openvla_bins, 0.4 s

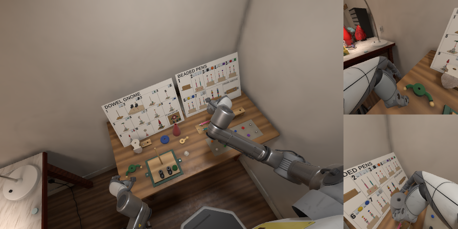R 228 -58 923, -29 4 96, 79 -56 26, 32, tips 12 13 134, 17 75 135, 7 48 69, -11 46 61. L -246 336 901, 15 0 99, 99 8 -15, 37, tips 13 -14 134, 16 -88 136, 7 -47 80, -11 -43 71. Camera 983, -9 -53 -84

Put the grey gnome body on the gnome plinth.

77 154 85 121 98 80 42 128 128 128 128 128 128 128 128 128 128 128 128 128 128 128 128 128 128 91 128 128 128 128 128 128 128 128 128 128 128 128
